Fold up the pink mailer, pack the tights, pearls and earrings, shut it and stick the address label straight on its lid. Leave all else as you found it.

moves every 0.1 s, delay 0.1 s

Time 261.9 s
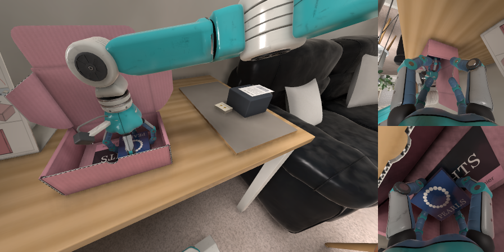C540 R460567304500600500467500594075t500455623i545500623m500544623r457500623e532500311 L406532266543576548411545508050t500532623i531500623m500468623r468500623e370503170 E474539

Rt500502500i495500500m500495500r505500500
Rt500499500i501500500m500501500r499500500
Rt500498500i502500500m500502500r498500500
Rt500497500i503500500m500503500r497500500
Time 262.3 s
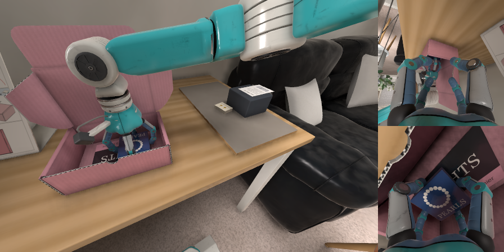C540 R460567304500600500467500594078t500454623i547500623m500545623r456500623e532500311 L406532266543576548411545508050t500532623i531500623m500468623r468500623e370503170 E474539

Rt500496500i504500500m500504500r496500500
Rt500496500i504500500m500504500r495500500
Ri502500500
Rm500502500
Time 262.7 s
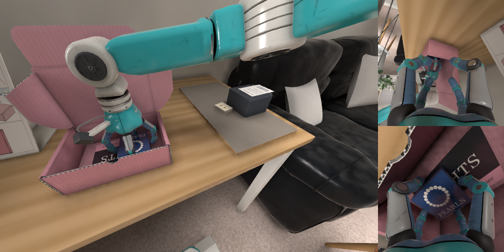C540 R460566304500600500467500594086t500450623i550500623m500549623r451500623e532500311 L406532266543576548411545508050t500532623i531500623m500468623r468500623e370503170 E474539

hold
hold
hold
R500485499
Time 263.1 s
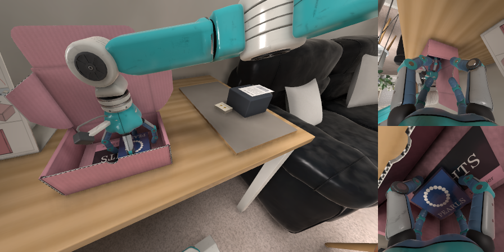C540 R460566304500600500467500594088t500449623i551500623m500550623r450500623e532500311 L406532266543576548411545508050t500532623i531500623m500468623r468500623e370503170 E474539

R500470499e501483508
R501458499
R504456498
R517462496
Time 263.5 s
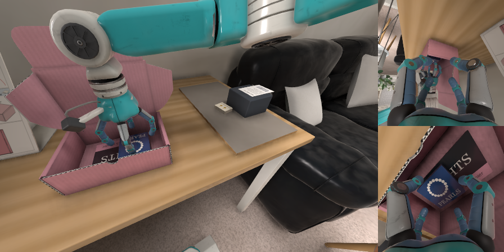C540 R460554304500600500467499594088t500449623i551500623m500550623r450500623e533492315 L406532266543576548411545508050t500532623i531500623m500468623r468500623e370503170 E474539

R533472495t500496500i504500500m500504500r496500500
R545483500499499499500t500488500i513500500m500513500r487500500
R549490506499498499500t500487500i517500500m500516500r483500500
R549495512500497500500t500489500i513500500
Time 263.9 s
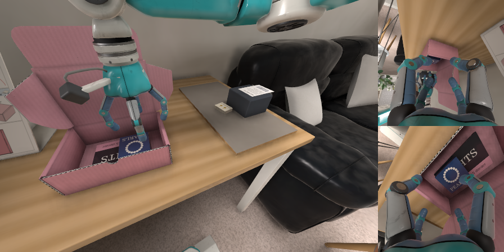C540 R475543304500600500466500594103t500441624i558500623m500558624r442500624e549489321 L406532266543576548411545508050t500532623i531500623m500468623r468500623e370503170 E474539

R549497516500496500500t500493500
R549497518499496499500
R547497520499496499500m500501500
R544498524500495500500e546489499
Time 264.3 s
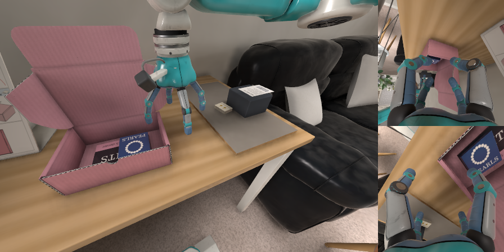C540 R496542311500600500461500592121t500432624i568500623m500567623r433500623e571487323 L406532266543576548411545508050t500532623i531500623m500468623r468500623e370503170 E474539

R540499529500495500500e542487497
R535501534499496500500e534487496
R531503539499496500500e528491495
R530504542500496500500
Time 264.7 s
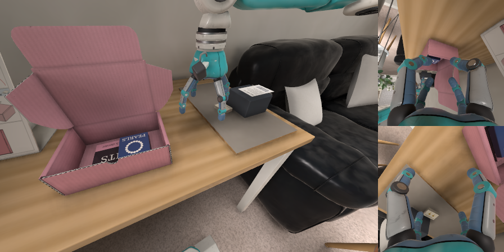C540 R513543325500600500454500589122t500432624i568500623m500568623r432500623e587482321 L406532266543576548411545508050t500532623i531500623m500468623r468500623e370503170 E474539

R528505542500496500500
R523513540500496500500
R516520538501497500500
R508515523
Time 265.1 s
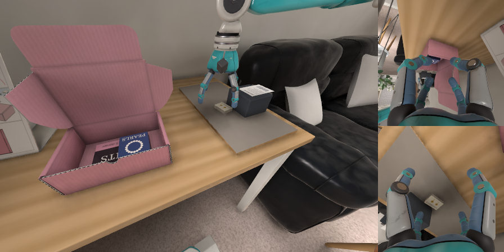C540 R524548343500600500449500586122t500432624i568500623m500567623r432500623e591482320 L406532266543576548411545508050t500532623i531500623m500468623r468500623e370503170 E474539

R503504507
hold
hold
hold
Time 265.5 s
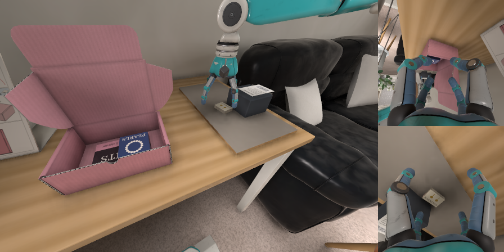C540 R525550347500600500448500586122t500432624i568500623m500567623r432500623e591483320 L406532266543576548411545508050t500532623i531500623m500468623r468500623e370503170 E474539

hold
R504500500500492500500
R507501500500483500500
R509501500500480500500
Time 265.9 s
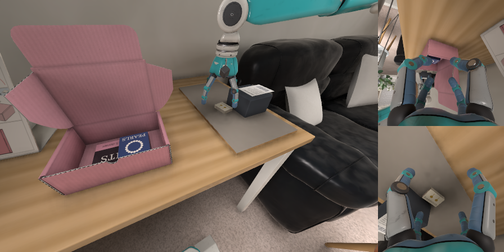C540 R526551347500600500442500581122t500432624i568500623m500567623r432500623e592482319 L406532266543576548411545508050t500532623i531500623m500468623r468500623e370503170 E474539

R509500500500480500500
R510501500499481500500
R509501500499481500500
R509501500500480500500
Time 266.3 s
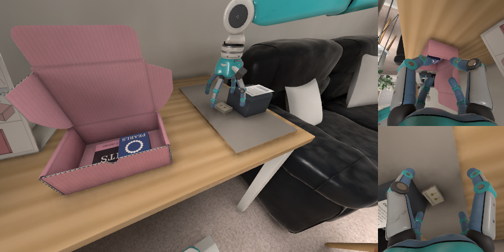C540 R530552347500600500421500561122t500432624i568500623m500567623r432500623e595482318 L406532266543576548411545508050t500532623i531500623m500468623r468500623e370503170 E474539

R509501500500480500500
R510501500500481500500
R509500500500481500500e506494498
R509500500500481500500
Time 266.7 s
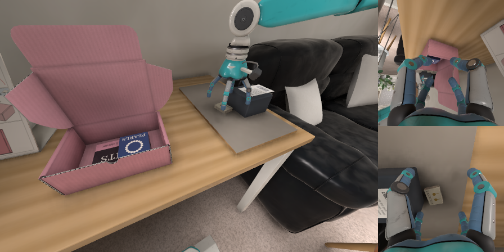C540 R534553348500600500406500535122t500432624i568500623m500567623r432500623e598480317 L406532266543576548411545508050t500532623i531500623m500468623r468500623e370503170 E474539

R510500502501480500500
R513502506501479500500t500499499
R514503508501479500500
R514504508501478500500t500497498
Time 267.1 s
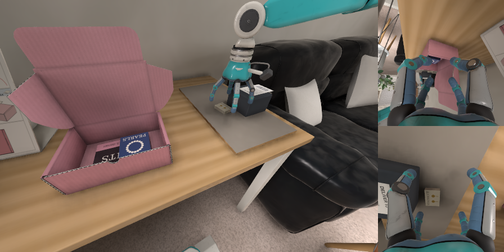C540 R537553346500600499400500508119t500435624i568500623m500567623r432500623e600479317 L406532266543576548411545508050t500532623i531500623m500468623r468500623e370503170 E474539

R514504508501477501500t500495498
R513505508501477501500
R513505508501477501500t500493498
R514506508501477502500
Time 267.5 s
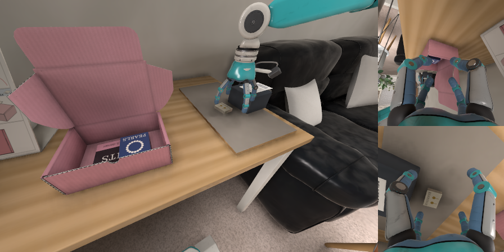C540 R540554347502600499402502479118t500436624i568500623m500567623r432500623e602479316 L406532266543576548411545508050t500532623i531500623m500468623r468500623e371504170 E474539

R514507509500477503500t500491498
R514507509500477502500t500490498
R514509510500478502500t500489498
R514509510499484503500t500486497
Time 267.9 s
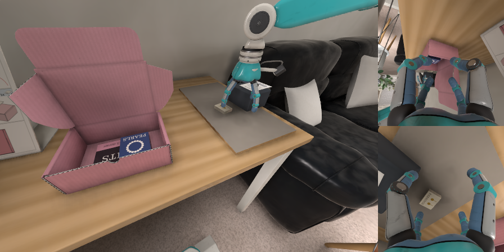C539 R544554347503600501412503452115t500439624i568500623m500567623r432500623e605477315 L406532266543576549411545508050t500532623i531500623m500468623r468500623e371504171 E474539

R514510509498490503500t500484496
R514511510498494503500t500481494
R515511510t500478493
R510507508t500484493
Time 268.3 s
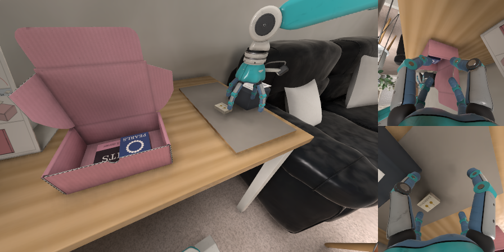C540 R549556348502600501418502443122t500433624i568500623m500567623r432500623e608477313 L406532266543576548411545508050t500532623i531500623m500468623r468500623e370503170 E474539

R505504507
R502505507t500492496
R500507508t500494498
R498508508t500497499
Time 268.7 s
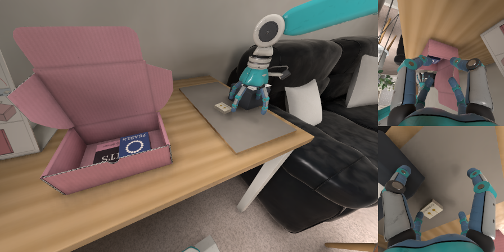C540 R551559349501600500418501443126t500425620i568500623m500567623r432500623e608478312 L406532266543576548411545508050t500532623i531500623m500468623r468500623e370503170 E474539

R497509509t500499500
R496511509t500502501
R496511508t500504502e494504503
R495511508t500506503
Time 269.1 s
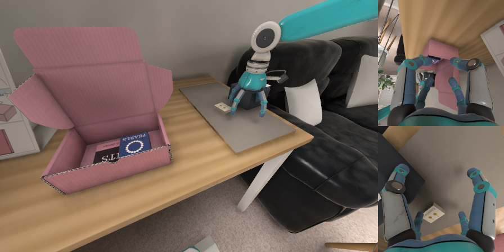C540 R552562350502600501417502445126t500423620i568500623m500567623r432500623e607480313 L406532266543576548411545508050t500532623i531500623m500468623r468500623e370503170 E474539

R495511507t500507503
R494511507t500508503
R494510507t500509503
R494506506t500510503
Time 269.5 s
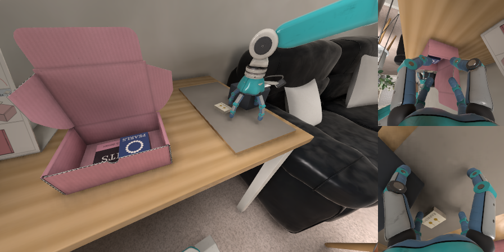C540 R552566350502600501416502445126t500426621i568500623m500567623r432500623e606482313 L406532266543576548411545508050t500532623i531500623m500468623r468500623e370503170 E474539

Rt500510503
Rt500510504
Rt500509503
R494501504t500509503
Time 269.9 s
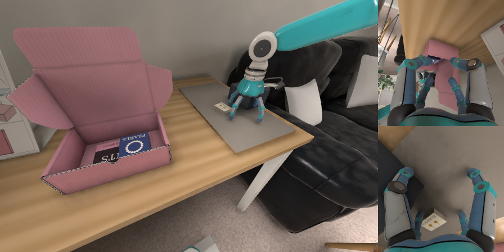C540 R552567350502600501416502445124t500430623i568500623m500567623r432500623e606482313 L406532266543576548411545508050t500532623i531500623m500468623r468500623e370503170 E474539

R497499497
R501495489
R501485485
R498477485t500502499i496500500m500496500r504500500
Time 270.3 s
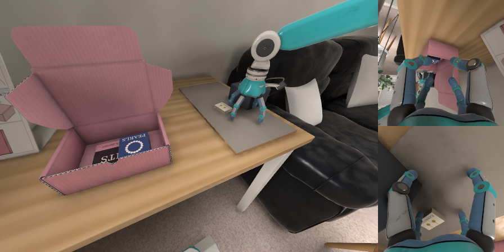C540 R552566346500600501418500442116t500438625i568500623m500567623r432500623e609479311 L406532266543576548411545508050t500532623i531500623m500468623r468500623e370503169 E474539

R488479490t500507498i488500500m500489500r512500500
R480487495m500489500
R475492498500501500500t500506499i489500500m500489500r511500500
R476493502t500504500i489500500m500489500r511500500
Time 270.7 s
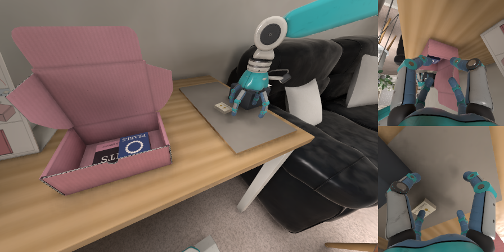C540 R546559343500600500419500442099t500445623i557500623m500557624r443500623e606478313 L406532266543576548411545508050t500532623i531500623m500468623r468500623e370503170 E474539

R480494509500501500500t500504500i488500500m500489500r511500500
R484497517500501500500t500505500i496500500m500496500r504500500
R488498522500501500500t500506500i495500500m500496500r504500500
R491499524500501500500t500497500
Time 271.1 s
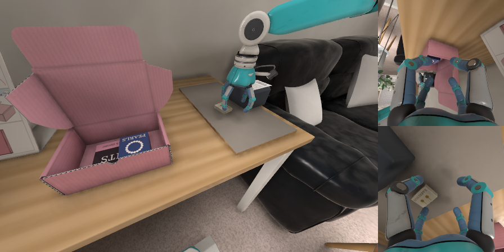C540 R538557349500600500418500443084t500451623i547500623m500548624r453500623e599481317 L406532266543576548411545508050t500532623i531500623m500468623r468500623e370503170 E474539

R492499525t500501500i489500499m500489499r511500499
R492499523500501500500t500502500i499500500m500498500r502500500
R495499513t500505500i501500500
Rt500501500i503500500m500502500r498500500
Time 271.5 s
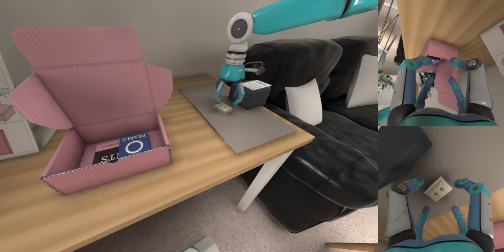C540 R535558358500600499417500445076t500452623i542500623m500542623r458500623e592483319 L406532266543576548411545508050t500532623i531500623m500468623r468500623e370503170 E474539

R501498500t500503500m500502500r498500500
Ri501500500m500501500
hold
hold
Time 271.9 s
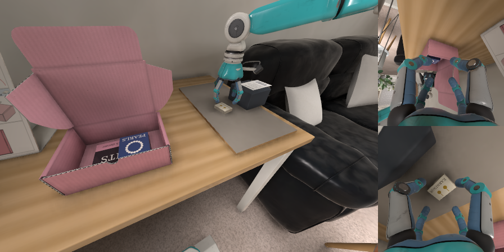C540 R535557359500600500417500445075t500456623i544500623m500544623r456500623e592482319 L406532266543576548411545508050t500532623i531500623m500468623r468500623e370503170 E474539

hold
R500511500
R499522501
R499523501e493511500
R500517500e496506500
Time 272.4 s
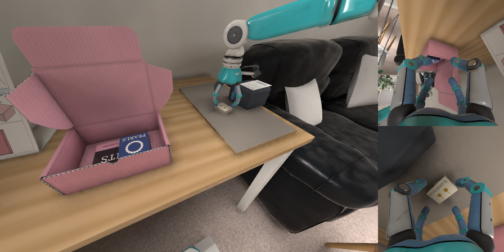C540 R534564359500600499417500445075t500456623i544500623m500544623r456500623e590486319 L406532266543576548411545508050t500532623i531500623m500468623r468500623e370503170 E474539

R500511499
R501508500
R501504500501500500500
R500501499
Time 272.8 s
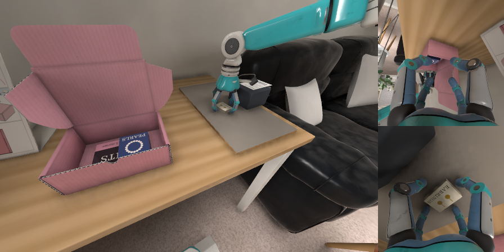C540 R534568359500600500417500445075t500456623i544500623m500544623r456500623e589487319 L406532266543576548411545508050t500532623i531500623m500468623r468500623e370503170 E474539

hold
hold
Rt500508500i492500500m500492500r508500500
Rt500512500i488500500m500488500r512500500
Rt500512500i488500500m500488500r512500500
